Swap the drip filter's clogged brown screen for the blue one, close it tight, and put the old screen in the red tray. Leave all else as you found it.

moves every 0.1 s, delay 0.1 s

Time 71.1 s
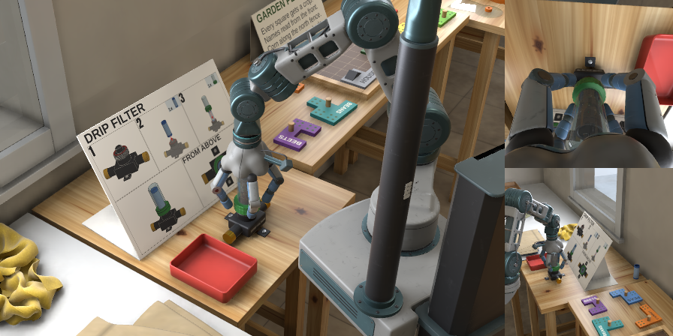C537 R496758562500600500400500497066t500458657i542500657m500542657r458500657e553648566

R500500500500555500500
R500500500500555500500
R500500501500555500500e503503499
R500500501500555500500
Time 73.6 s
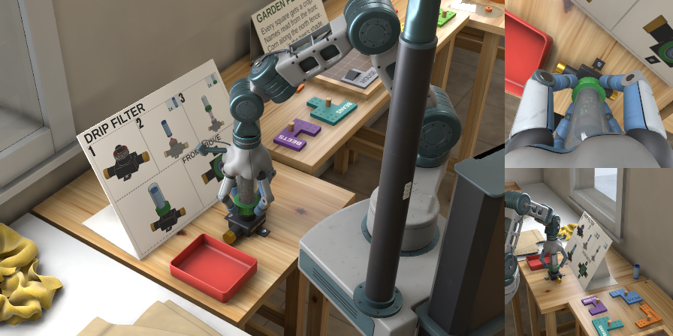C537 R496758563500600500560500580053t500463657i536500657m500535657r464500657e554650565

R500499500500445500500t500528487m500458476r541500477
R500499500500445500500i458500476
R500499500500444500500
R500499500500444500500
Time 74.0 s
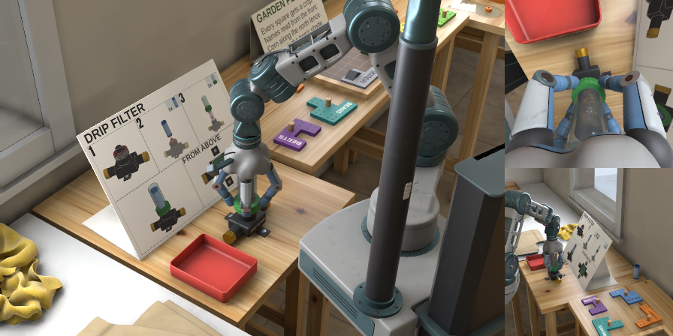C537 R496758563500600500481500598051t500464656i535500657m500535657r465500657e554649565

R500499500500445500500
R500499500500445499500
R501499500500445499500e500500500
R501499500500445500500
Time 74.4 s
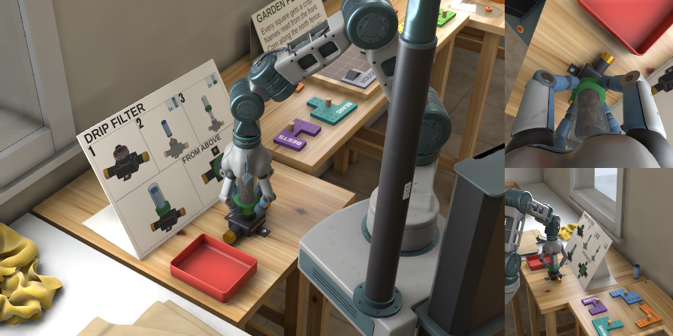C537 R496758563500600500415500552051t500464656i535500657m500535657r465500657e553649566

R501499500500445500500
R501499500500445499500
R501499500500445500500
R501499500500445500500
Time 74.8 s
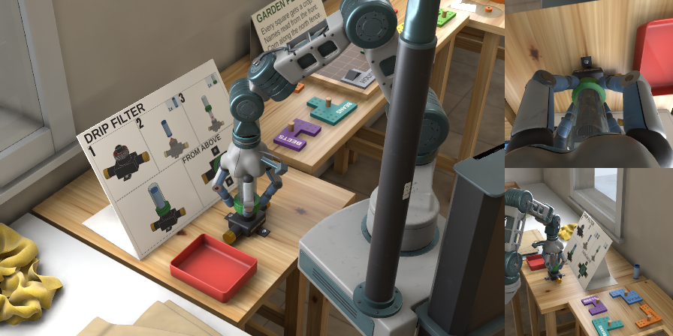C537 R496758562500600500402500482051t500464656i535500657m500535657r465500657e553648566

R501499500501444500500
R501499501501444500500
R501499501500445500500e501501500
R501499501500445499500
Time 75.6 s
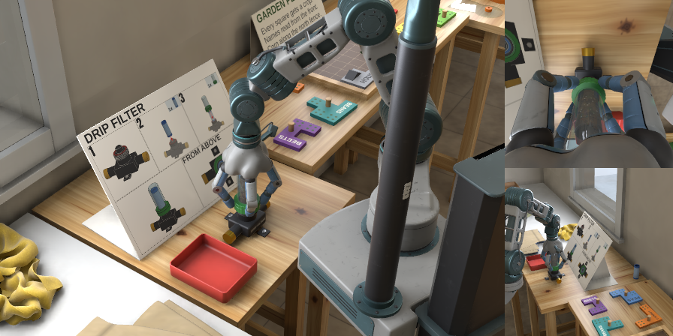C537 R496757562500600500537500407051t500464656i535500657m500535657r465500657e552647567

R500497501500445500500
R500497501500445500500
R500496501500449501500
R500497501500468501500
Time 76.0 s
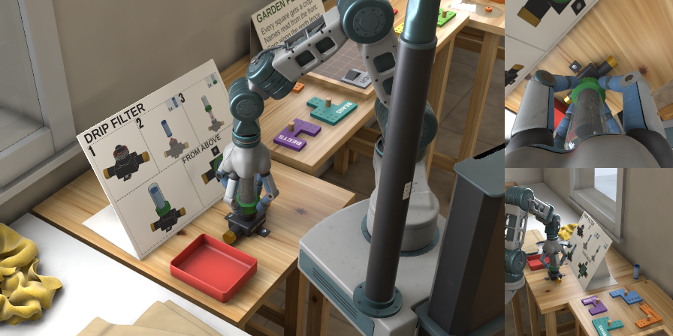C537 R496757562501600500593499464051t500464656i535500657m500535657r465500657e551646567

hold
hold
R500497500501500500500t500527488i458501476r541501477
hold
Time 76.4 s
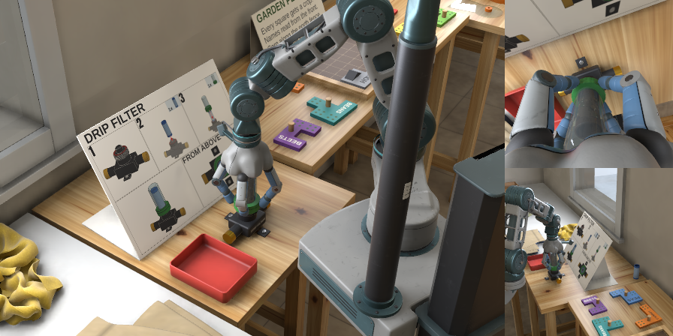C537 R496757562500600500598500483051t500464656i535500657m500535657r465500657e551646567

Ri458501476r541501477
Rt500521492i467501484m500468484r532501485
Rt500507498i488500496m500488496r512500496
Rt500499500i501500500m500501500r499500500
R500497500500501500500t500497500i503500500m500503500r497500500
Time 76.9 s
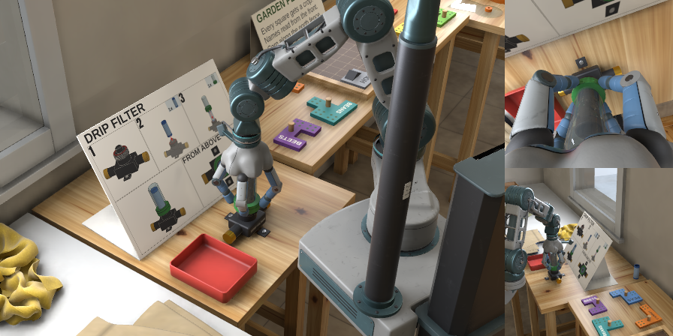C537 R496757562500600500599500483053t500463656i536500657m500535657r464500657e551646567

R500497500500502500500t500497500i503500500m500503500r497500500
R500499500500504500500
R500501500500508500500t500499500i503500500m500503500r498500500
R500501500500519500500t500499500i503500500m500503500r497500500e503504499
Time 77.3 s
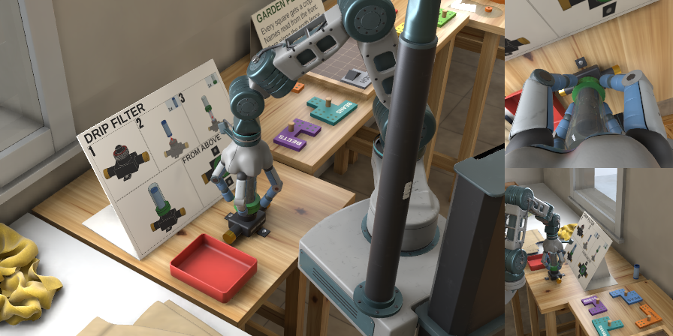C537 R496756562500600500597500476060t500460656i540500657m500539657r460500657e552645567

R500501500500532500500t500498501m500503500
R501500500500541500500i502500500
R500501500500545500500
R500501500500546500500t500499500m500501500
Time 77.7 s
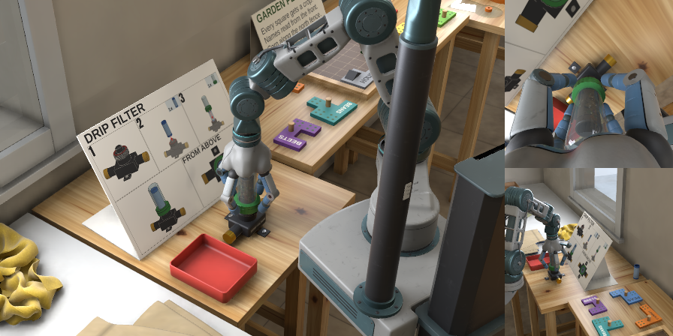C537 R496757562500600500569500427064t500458657i542500657m500542657r458500657e552646567

R500500500500546500500
R500500500500546500500
R500501500500546500500
R500501500500547500500
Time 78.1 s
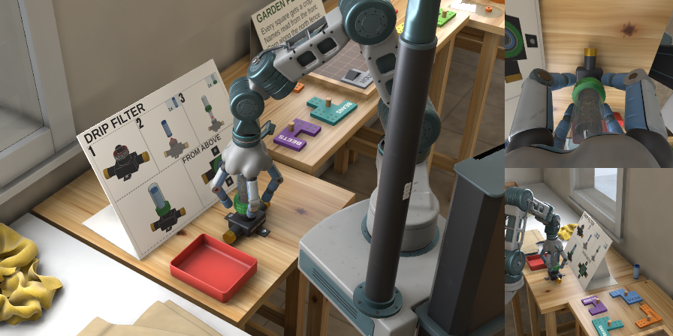C537 R496757562500600500506500400066t500457657i542500657m500542657r458500657e552647567

R500500500500544500500
R500500500500527500500
hold
hold
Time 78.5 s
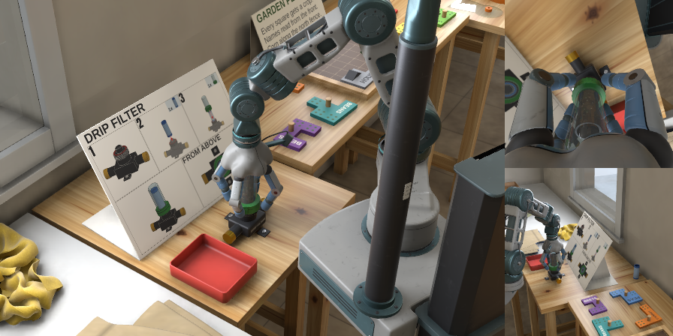C537 R496757562500600500465500406066t500457657i542500657m500542657r458500657e552647567

hold
Rt500510500i495500500m500496500r504500500
hold
Rt500505500i495500500m500496500r504500500
R500500500500496500500t500499500i495500500m500496500r504500500
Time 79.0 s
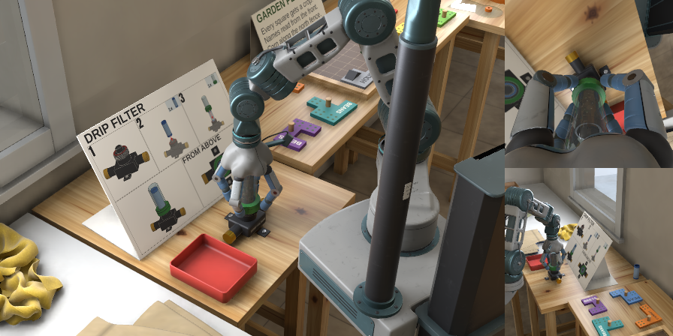C537 R496757563500600500465500406057t500464658i539500657m500540657r461500657e552647567

R500500500500480500500i495500500m500496500r504500500e502502499
R500500500500464500500t500506498i493500498m500494498r506500498
R500500500500456500500t500518493i476500490m500477491r523500491
R500500500500454500500t500527488i462500480m500462481r538500481
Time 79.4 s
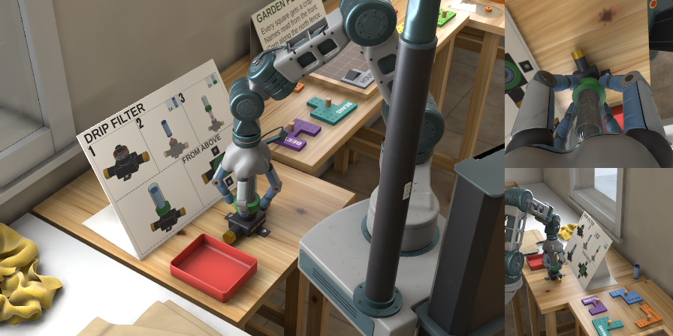C537 R496757563500600500493500400055t500463657i536500658m500538657r463500657e552647566

R500499500500453500500t500529486i458500476m500458477r542500477
R500498500500453500500
R500497500500454500500
R501497500500454500500
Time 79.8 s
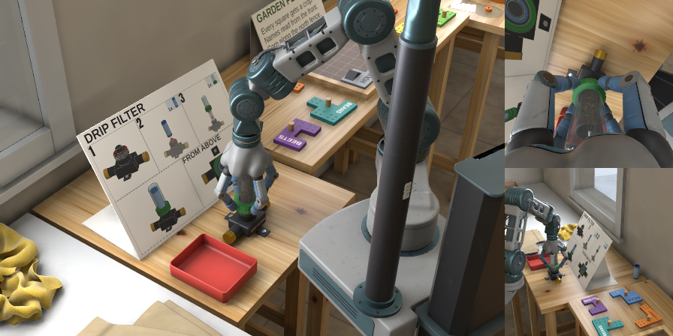C537 R496757563500600500566500424051t500466656i535500657m500536657r465500657e552646567

R501497500500453500500
R501496500500457500500
R501496500500473500500
hold
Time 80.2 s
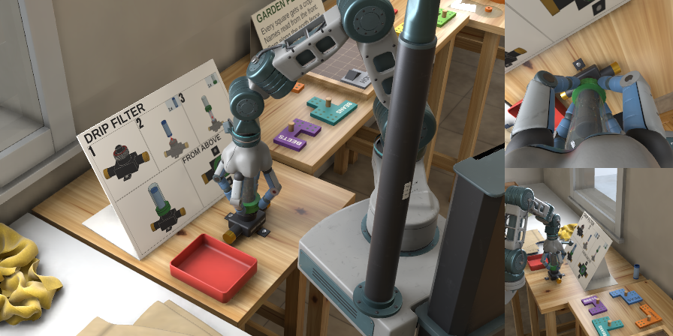C537 R496756563500600500598500479051t500466656i535500657m500536657r465500657e552645567

R500500500500499500500
R500500500
R500499500
R500495500
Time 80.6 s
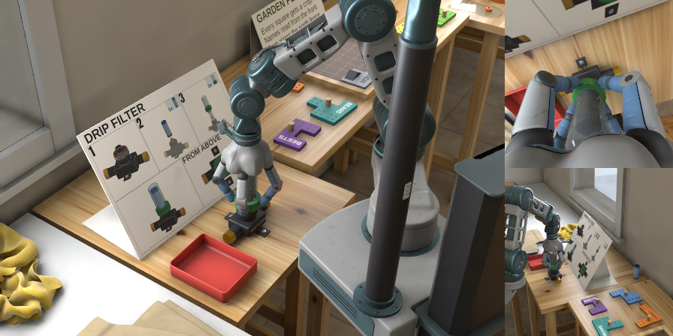C537 R496756563500600500598500483051t500466656i535500657m500536657r465500657e552645567

R500488500
R500477500
R500467500
R500458500
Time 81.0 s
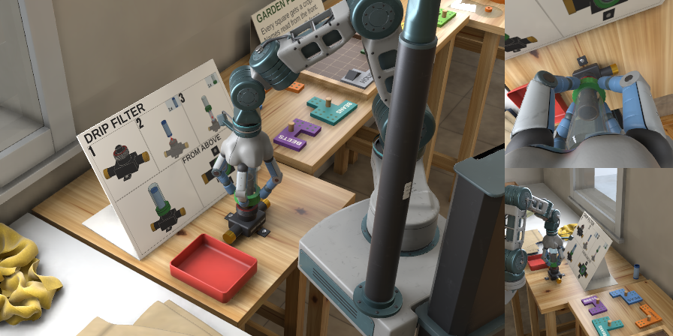C537 R496749563500600500598500482050t500466656i534500657m500535657r465500657e555644567

R501454500500501500500
R505460503500505499500
R512470507500510499500
R522483514500519499500
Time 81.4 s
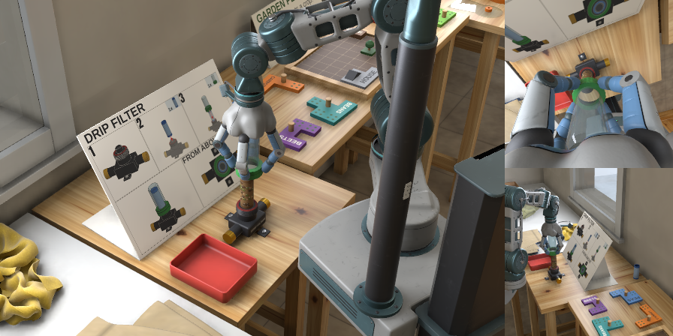C537 R498730564499600500597501475050t500466656i534500657m500535657r465500657e567641568

R533493519500528499500
R540500524500535500500
R544504526500538500500
R544510526500538499500t500527488i459501477m500459477r541501477
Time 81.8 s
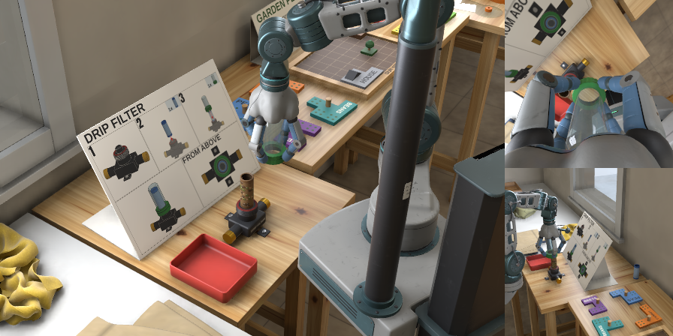C537 R515729574499600500573501432050t500466656i534500657m500535657r465500657e583640568

R540518524500535499500i459501477r541501477
R531530518500527499500i459501477r541501477
R522539513500519500500i459501477r541501477
R512546508500511500500i459501477r541501477
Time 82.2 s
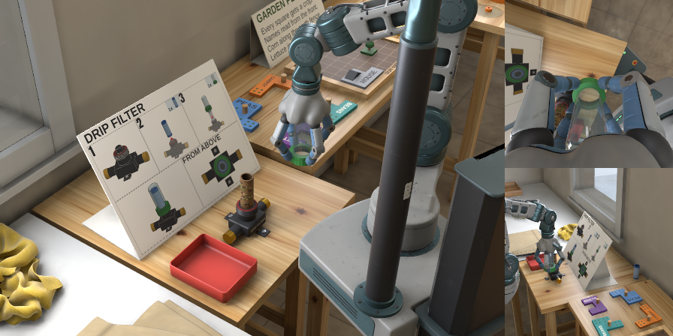C537 R529741582500600500539500408050t500466656i534500657m500535657r465500657e589640566

R506550503501505500500i459501477r541501477e472504506
R502551501501501500500i459502477r541502477e467509507
R501547500i459502477r541502477e466512508
R499538500i459502477r541502477e472511507
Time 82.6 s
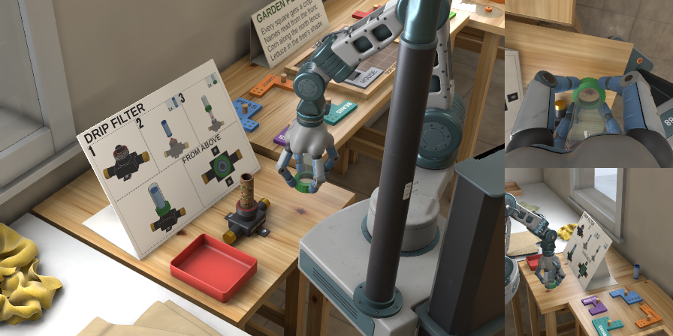C537 R531761583501600500534500406050t500466656i534500657m500535657r465500657e579642569

R499528499i459502477r541502477
R500518499i459502476m500459476r541502476
R499510500i459502476r541502476
R499504500i459502476r541502476
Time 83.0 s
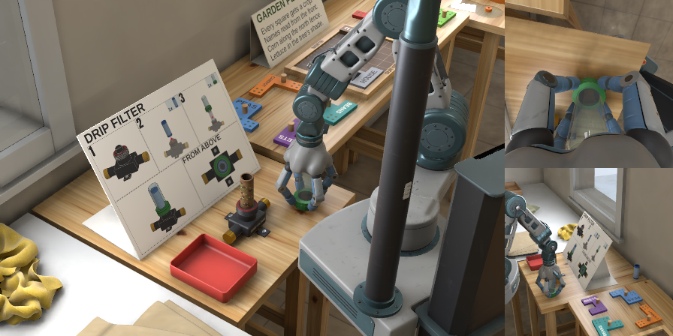C537 R530771583500600500535500406050t500466656i534500657m500535657r465500656e569646572

Rt500528487m500459478r540500478
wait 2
Rt500515495i478500491m500478491r522500491
Rt500499500i501500500m500500499r501500500
Rt500498500i502500500m500502500r498500500
R499504500t500496500i504500500m500504500r496500500
Rt500497500r496500500
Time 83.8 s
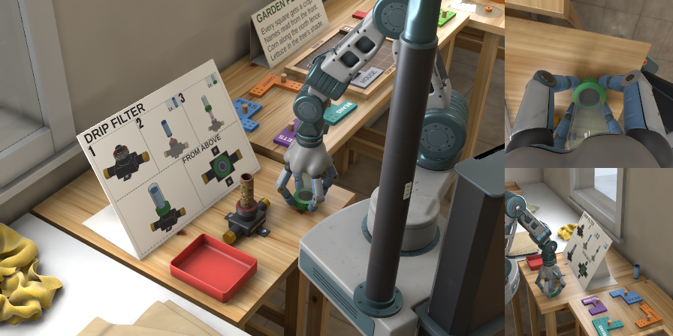C537 R530772583500600500534500406055t500464656i537500657m500538656r463500657e569646572

hold
Rt500499500i501500500r499500500
Rt500498500i502500500m500501500r499500500
Rt500497501i503500501r498500501
Rt500497501m500502501
R500498500
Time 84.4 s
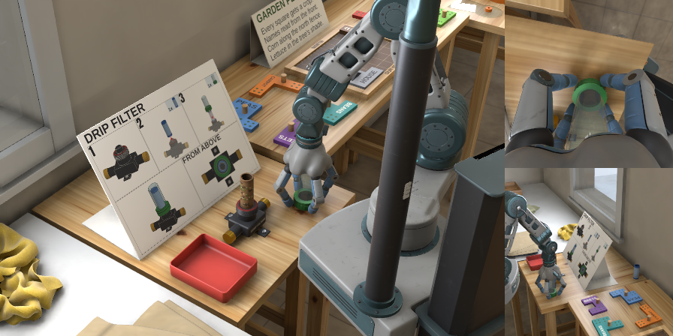C537 R530772583500600500535500406063t500459657i541500657m500541657r459500657e568647572

R500494500i501500500r499500500
R500485500t500499500
R500476500
R500466500
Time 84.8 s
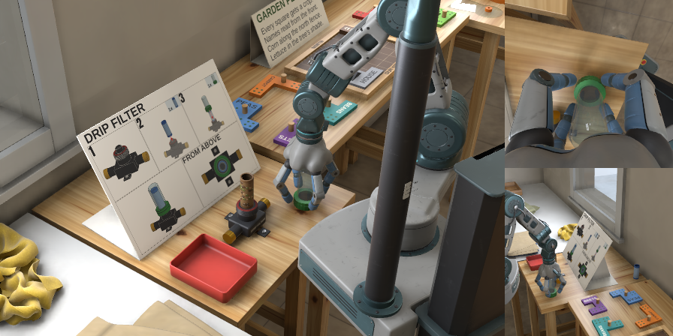C537 R530768583500600500535500406065t500458657i542500658m500543658r458500657e571645571

R500458500
R500453500
R499453500
R494459497499502502500
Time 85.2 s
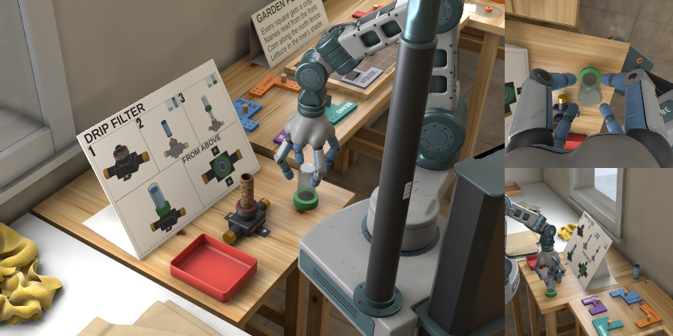C537 R530749583499600501535501406066t500458657i542500658m500543658r458500657e584641567

R487467492499504505500
R478475486499506508500
R468482480499508512500
R462487477498510515500
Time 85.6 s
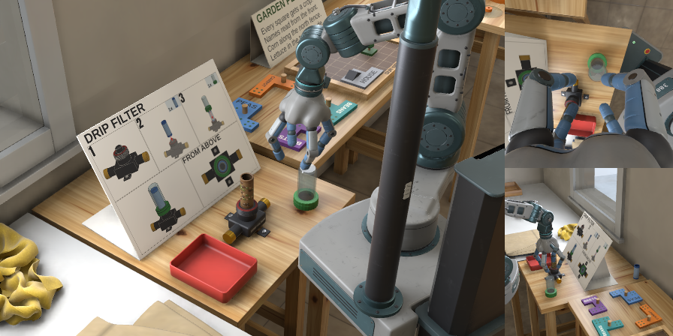C537 R521735577487599500526504403066t500458657i542500658m500543658r458500657e594640564

R461488475497511516500
R462488475496511516500e500500498
R465489477496510516500
R471494482496508513500
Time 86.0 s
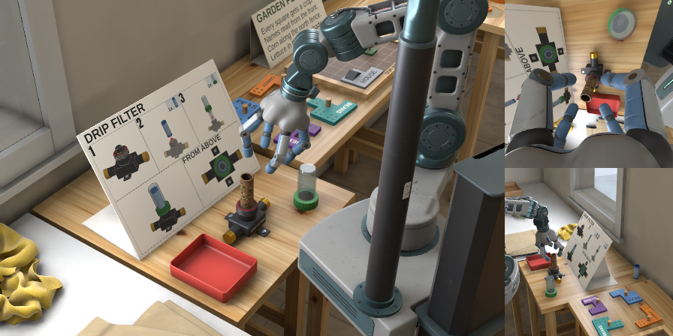C537 R506730568467594500511503401066t500458657i542500658m500543658r458500657e593640565

R478501487497505510500
R486511492498503507500
R494522496499502504500
R498526499
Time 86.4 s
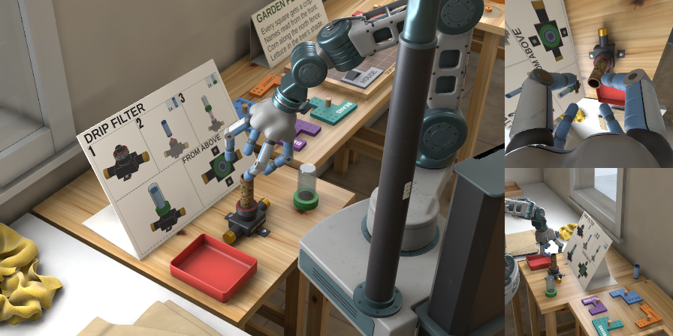C537 R497734563455589499503500400066t500458657i542500658m500543658r458500657e589640565

R499525500
R500519500
R501514500
R501509500
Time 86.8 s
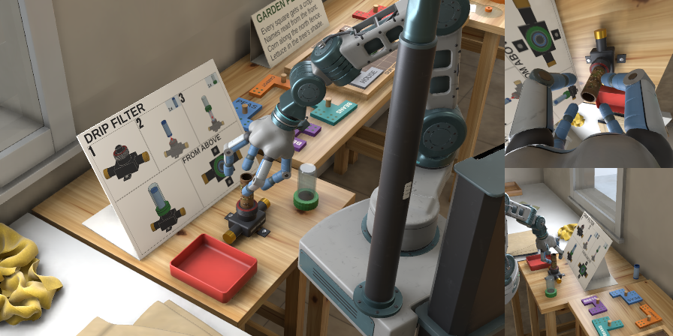C537 R497743563455589499503500400066t500458657i542500658m500543658r458500657e584641565

hold
hold
hold
Rt500513502m500493502
hold
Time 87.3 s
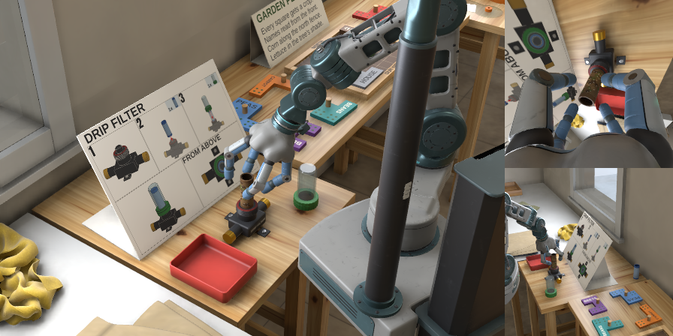C537 R497743562454589499503500400062t500460658i542500658m500541658r458500657e583641565

Rt500514501m500493502
Rt500513498m500491500
Rm500489499
Rm500489498
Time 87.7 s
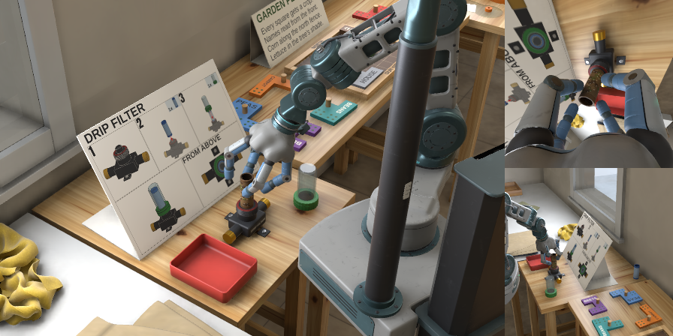C537 R497743563454589499503500400033t500478658i542500658m500530659r458500657e583641565

Rt500502500m500490498
Rm500493499
Rm500492498
Rt500502499m500489497
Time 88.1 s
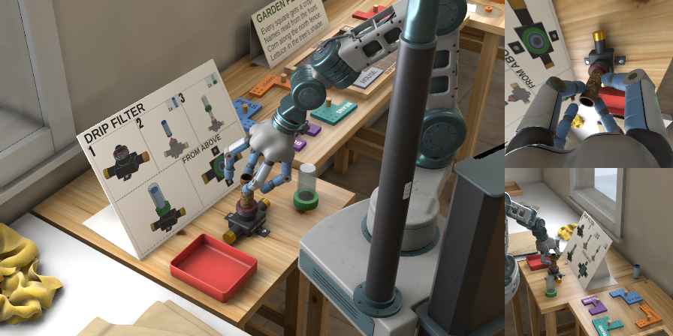C537 R497743563454589499503500400025t500478658i542500658m500523658r458500657e583641565

Rt500504499m500488497
Rt500506498m500487496
R500499500t500509497m500488495
R500495500t500511495
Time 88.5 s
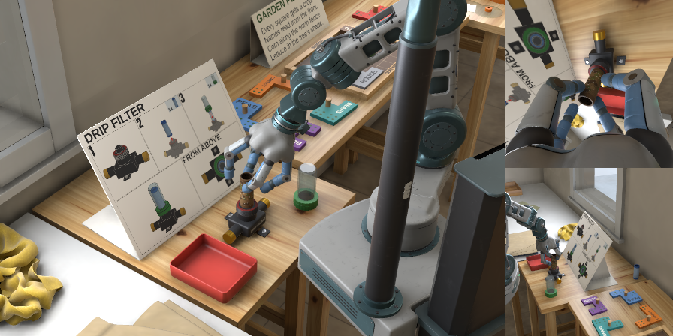C537 R497743562455589499503500400024t500478659i542500658m500520659r458500657e583641565

R500489500
R499480499
R497475496500499500500
R494480488500496499500
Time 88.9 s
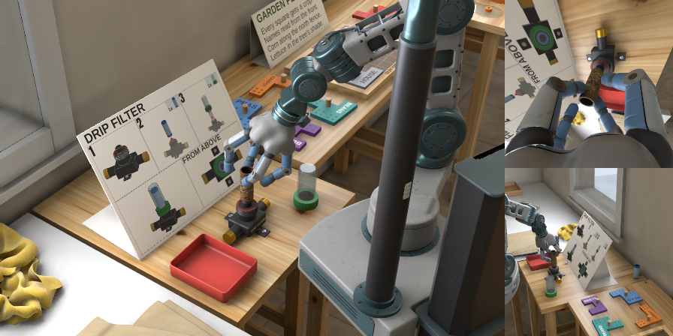C537 R496736562454589499503500400023t500479658i542500658m500522659r458500657e588640565

R490489479500493499500
R484498468500490499500
R480502459500488500500
R477504453500486500500
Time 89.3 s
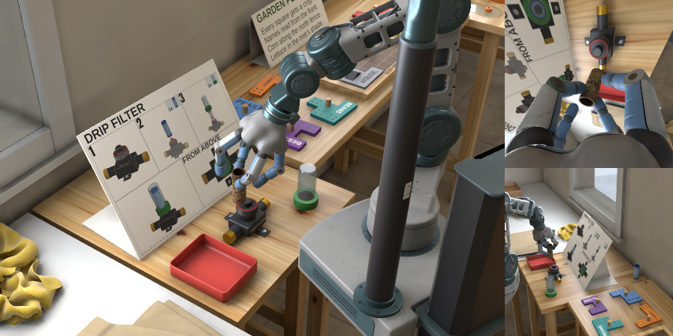C537 R490733549456590493517500401023t500479658i542500658m500522659r458500657e581641566

R477505452500486500500
R479507456499487501500
R483510462499488501500
R488518473499492501500e471503494
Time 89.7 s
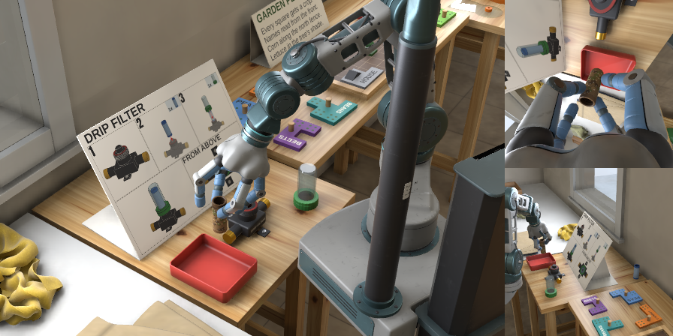C537 R482737529458589484536500407023t500479658i542500658m500522659r458500657e567642563

R493524484500495501500
R497522493
R500514498
R501507500
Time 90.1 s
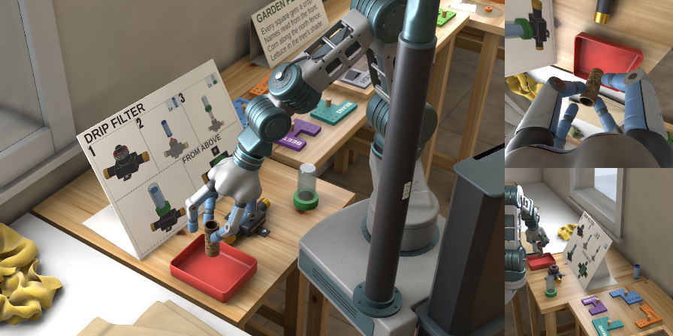C537 R480745525459589482540501409023t500479658i542500658m500522659r458500657e559643561

hold
R500500501
hold
hold
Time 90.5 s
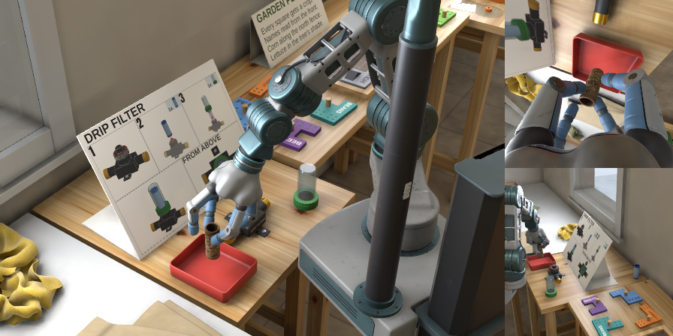C537 R480746525458589482540501408023t500479658i542500658m500522659r458500657e558643560

hold
R500504500
R500509500
R500516499
R500521499
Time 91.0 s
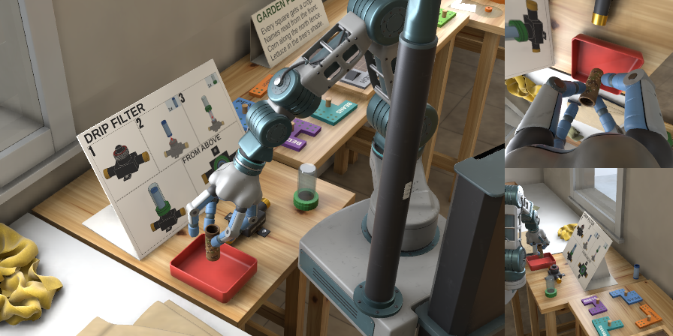C537 R479749525458589482540501408023t500479658i542500658m500522659r458500657e556644559

R500521500
R500518501
R500512501
R500507500
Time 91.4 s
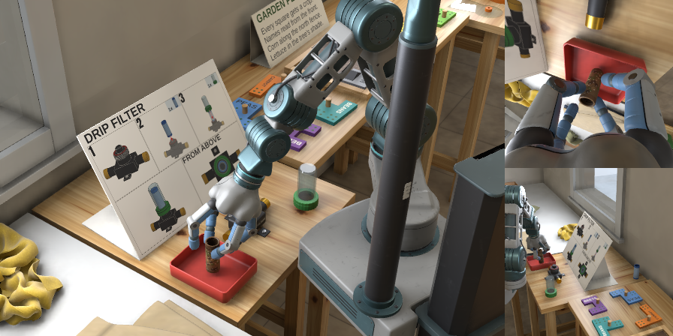C537 R480757525458589482540501408023t500479658i542500658m500522659r458500657e552646557

R501504500
hold
Rt500501500m500497497
Rm500498497
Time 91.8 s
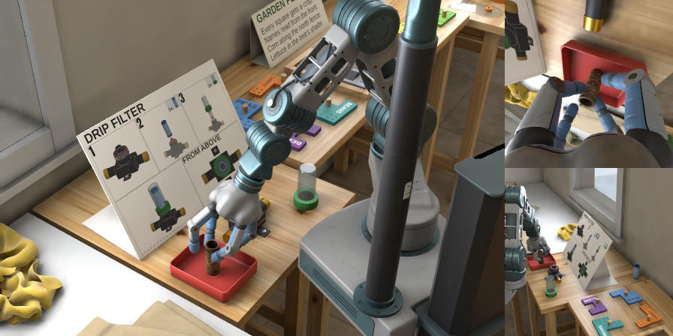C537 R479758525458589482540501408023t500479658i542500658m500522659r458500657e550646557

Rm500498498
Rt500501499m500499500
Rt500500499i501500500m500500501r499500500
Rt500497499i504500500m500502501r496500500
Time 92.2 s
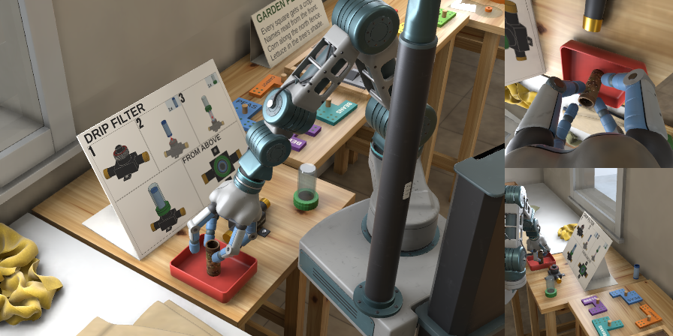C537 R480758525458589482540501408026t500478658i542500658m500523658r458500657e550647557

R500500500t500495500i506500500m500504500r494500500
Rt500480500i511500500m500521499r489500500
Rt500483500i506500500m500517499r494500500
Rt500489500i500500499m500512499r499500500
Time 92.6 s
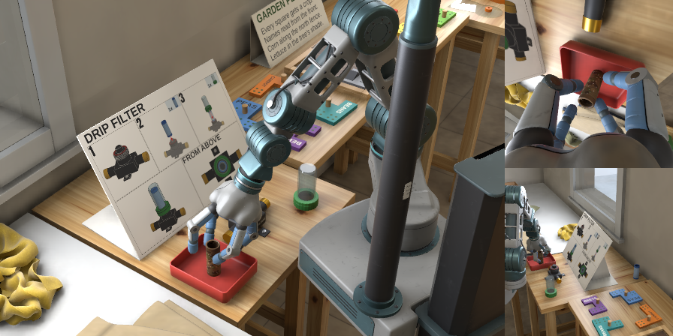C537 R480759525458589482540501408050t500465658i550500658m500534659r450500657e550647557

Ri494500500m500503499r506500500
Ri491500500r508500500
R500499500i492500500r509500500
R500495500
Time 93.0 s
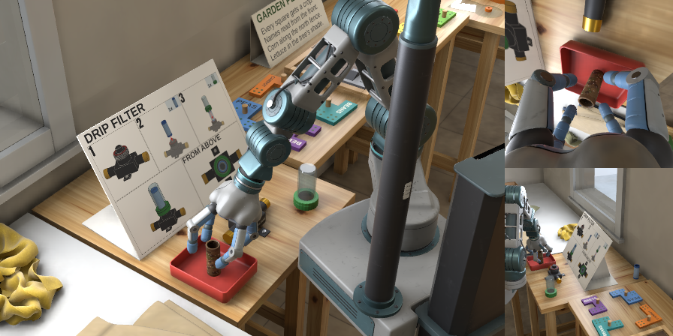C537 R480759525458589482540501408063t500459658i545500657m500541657r454500658e550647557

R500489500i497500500
R500478500
R500468501499501500500
R499462503497506499500
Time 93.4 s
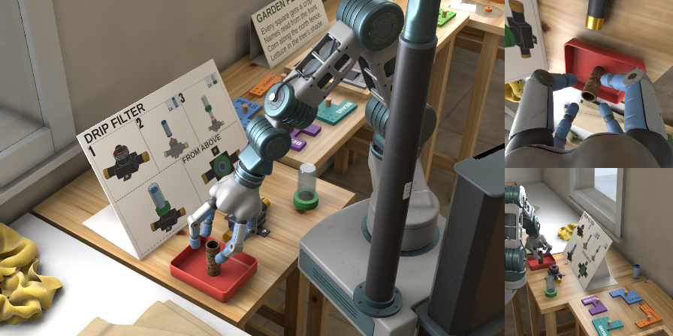C537 R480751525458589482540500408062t500459658i541500657m500541657r459500657e556644560

R498461507495513497500
R496468511492521495500
R494476516488530494500
R493482520485538494500
